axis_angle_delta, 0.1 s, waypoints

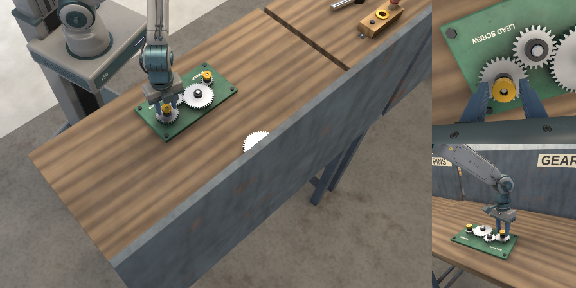R 471 -102 64, 0 1 -100, 51 86 1, 40. Camera 1015 -685 1132, -27 44 -85, 85 53 0

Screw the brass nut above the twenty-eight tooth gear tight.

position: 0.0 0.0 0.1; rotation: 0.01 0.00 1.00 18.1
